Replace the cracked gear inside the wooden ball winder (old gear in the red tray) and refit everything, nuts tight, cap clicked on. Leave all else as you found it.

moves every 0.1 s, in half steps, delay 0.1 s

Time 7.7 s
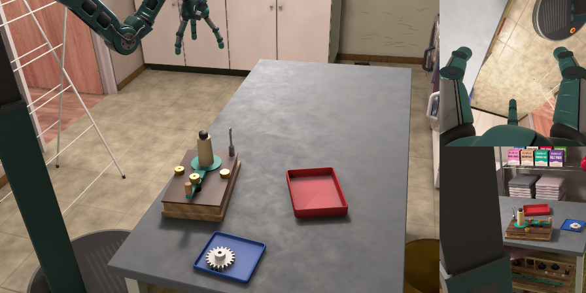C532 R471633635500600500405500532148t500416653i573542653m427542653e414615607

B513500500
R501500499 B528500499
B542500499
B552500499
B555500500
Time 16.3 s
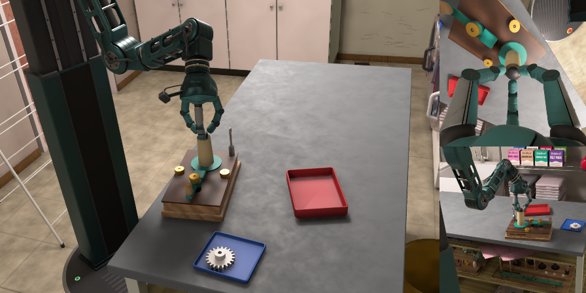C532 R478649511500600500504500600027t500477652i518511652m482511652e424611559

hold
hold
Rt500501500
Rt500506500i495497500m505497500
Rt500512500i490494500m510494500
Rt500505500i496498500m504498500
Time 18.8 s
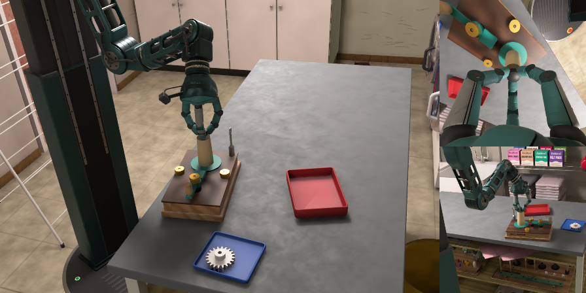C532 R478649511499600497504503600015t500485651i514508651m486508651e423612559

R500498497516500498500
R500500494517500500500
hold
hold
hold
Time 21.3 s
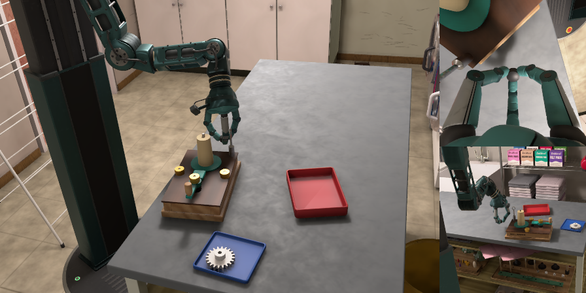C532 R491674542499600500487500599017t500483652i515509652m485509652e424612568

R501552501i487492492m512495493
R499538499m512495494
R500520500t500507497i489493494m510496495
Rt500505498i491494496m508497497
Ri490494495m509497496
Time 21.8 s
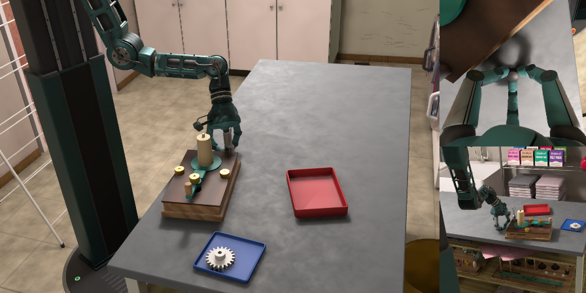C532 R491685542499600500484500599017t500483651i515509651m485509651e425612567

Rt500506498i489493494m510496496
Rt500505498i491494496m508497497
Rt500502499i497498499m503499499
Rt500499500i501500500m499500500
Rt500499500i501501500m499501500
Rt500498500i502501500m498501500
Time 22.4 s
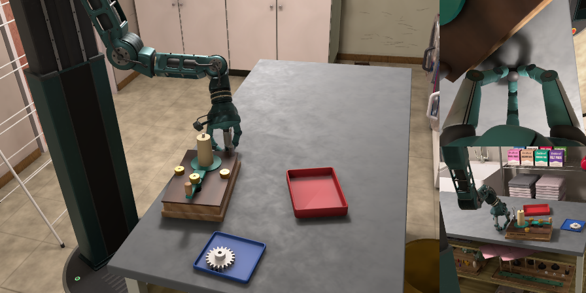C532 R491685542500600500484500599021t500482652i517510652m484509652e425612568

Rt500497500i502501500m498501500
Rt500493500i505503500m494503500
Rt500488501i510506501m490506501
Rt500487501i511506501m489507501
Rt500489501i510506501m490506501
Rt500492501i507504501m492504501
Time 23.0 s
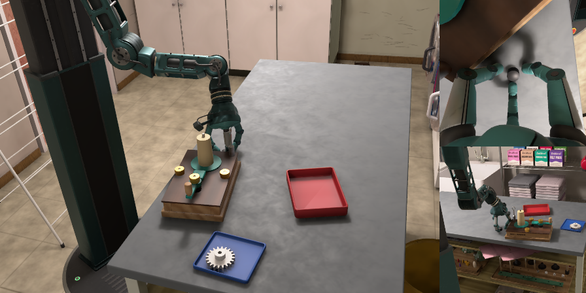C532 R491685542500600500484500599041t500470652i525514652m475514652e425612568

Rt500497501i503502501m497502501
Rt500503499i496498499m504498499
Rt500508498i490494497m510494497
Rt500512497i485491495m515491495
R499498499
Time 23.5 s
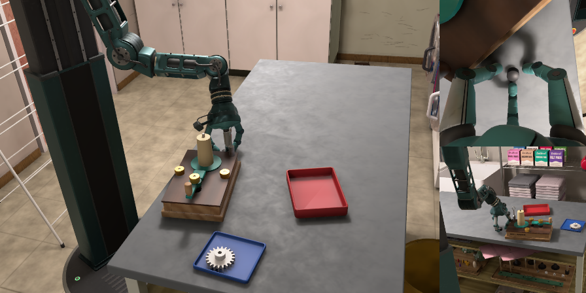C532 R491685542500600500484500599036t500472651i522513650m478513650e425612568

R499478499t500502499i497498499m503498499
R500454500t500493502i508505503m492505503
R500426497t500489503i513508504m487508504
R497408494500502500500m488507504
R494398486i507504502m493504502
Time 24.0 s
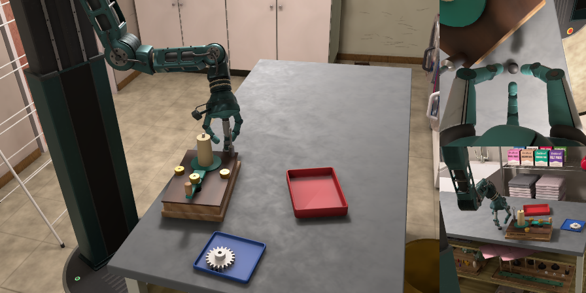C532 R491673542500600500484500599041t500470652i524514651m476514651e423612568

R491396478
R484402459499502501500
R476416441
R467442421500502500500
R463468412
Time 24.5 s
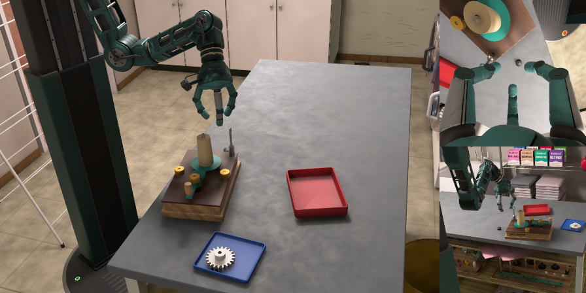C532 R487649531500600500486500599049t500467653i528516653m472516652e424612565

R463488414
R469496426499502501500
R476504444
R485510464
R493508482
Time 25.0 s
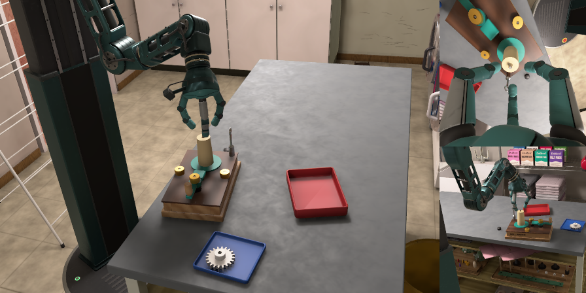C532 R479647512500600500487500599049t500467653i528516653m472516652e422612560

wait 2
R500500500
R500502500
R500518500
R500534500
R499542501
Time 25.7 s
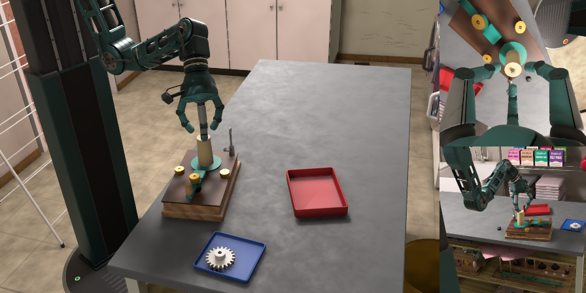C532 R478649511500600500487500599049t500467653i528516653m471516652e422612559

R499540501
R500532500
R500520500
R500510500
hold
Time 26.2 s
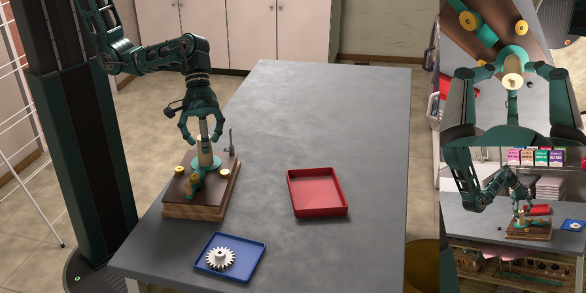C532 R478658511499600500487500599049t500467653i528516653m471516652e420613560

hold
hold
Rt500506500i495497500m505497500
Rt500512500i490494500m510494500
Rt500512500i489494500m510494500
Rt500503499i496498499m504498499
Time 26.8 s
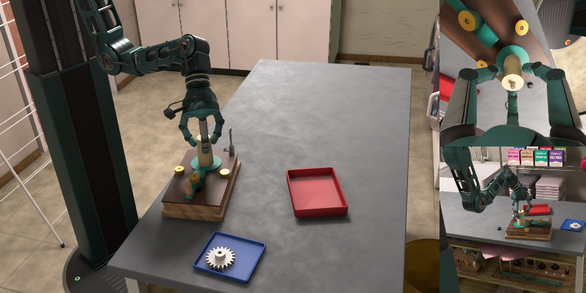C532 R478658511500600500487500599035t500475653i523513653m477513653e420613561

Rt500506497i492495496m508495496
Rt500511494i486492492m514492492
Rt500513495i483490492m516491492
Rt500512495i484491492
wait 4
R500480500
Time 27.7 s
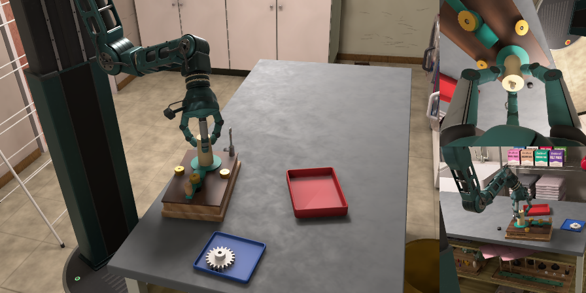C532 R478658511500600500487500599031t500477652i521512652m479512652e420613561

R500458500
R500432500
R500416500
R500408500
R501414504
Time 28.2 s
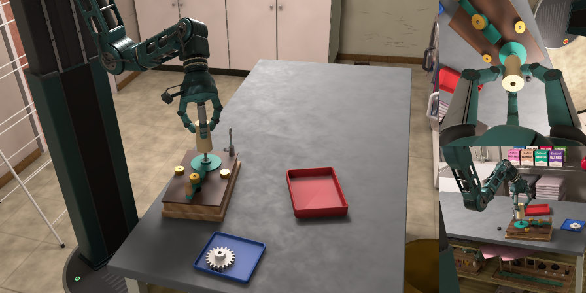C532 R478645511500600499487501599031t500477652i521512652m479512652e422612559

R509446537
R518486570
R522524590
R523544594500498500500
R523554594
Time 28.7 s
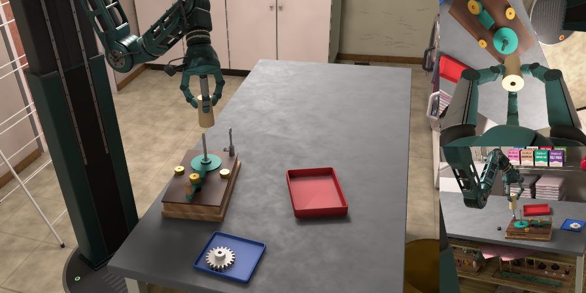C532 R481636523500600499487501599031t500477652i521512652m479512652e426611561

R523556591
R522562587503498500500
R521568582
R518576570
R515580556500498500500
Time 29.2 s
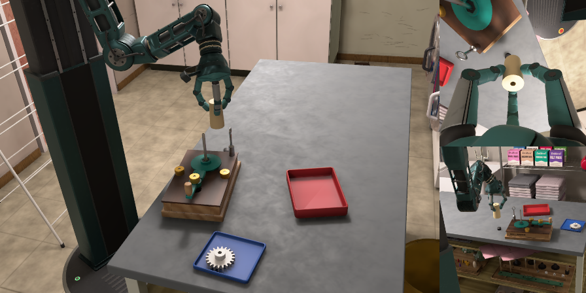C532 R487652547499600500485500599031t500477652i521512652m479512652e421613569

R508576535
R505568518
R500554506
R500538500
R500520500
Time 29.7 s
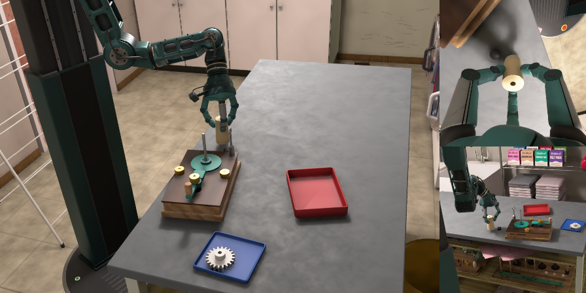C532 R489670556499600499484501599031t500477652i521512652m479512652e421613571

R500506500
hold
R500500500
Rt500508497i488493495m512493495
Rt500503499i496498498m504498498
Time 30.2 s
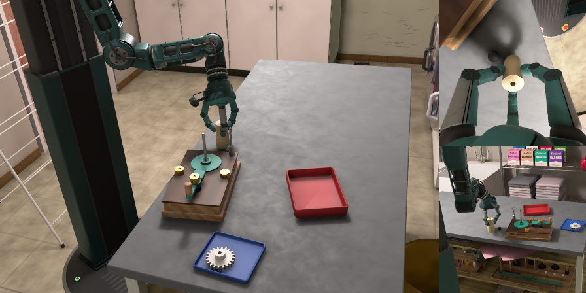C532 R489673555499600500484500599031t500477652i521512652m479512652e421613571

Rt500499500i501500500m499500500
Rt500499500m499501500
Rt500498500i501501500m499501500
Rt500498500i502501500m498501500
Rt500494500i505503500m495503500
Rt500492500i507504500m493504500
Rm495503500
hold
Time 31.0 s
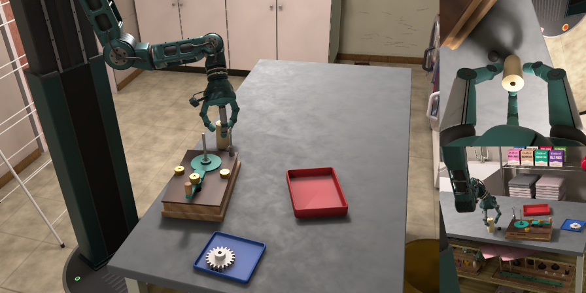C532 R489673556499600500484500599045t500469652i527515652m473515652e421613571

hold
Rt500499500
hold
R500498500
R500496500
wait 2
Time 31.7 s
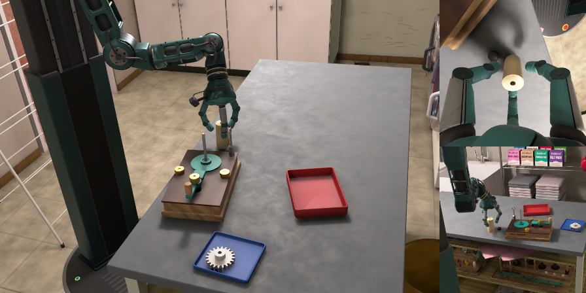C532 R489673556499600500484500599052t500465652i530517652m471517652e421613571

hold
R500464500t500504500i496498500m504498500
R497430494
R482422469t500504500i496498500m504498500
R465434441t500504500i496498500m504498500
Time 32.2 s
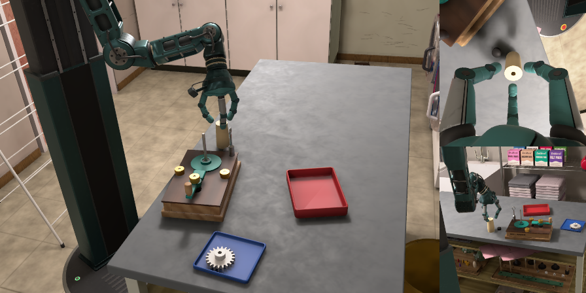C532 R489663555500600500484500599045t500469652i527516652m473515652e421613571

R450450419500502500500t500502500i499499500m501500500
R443464406t500503499i495497498m505497498
R441474402500502500500t500501500i498499500m501499500
R444482402t500502499i496498499m503498499
R460500400499502501500t500507498i492495497m508495497
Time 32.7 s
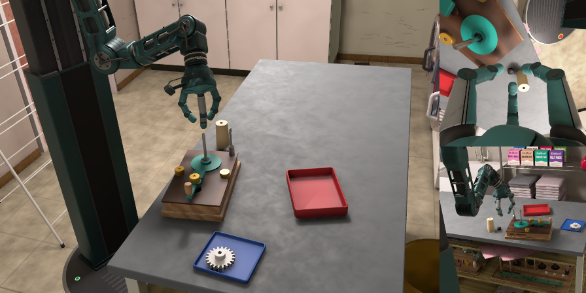C532 R475652532500600500486500599037t500473652i523513652m477513652e413614568

R481518401t500500501i500500501m500500501
R508536422t500501500i498499500m502499500
R529548447499502499500t500497501i505503502m495503502
R535546472499502499500t500499501i503502501m497502501
R529534487
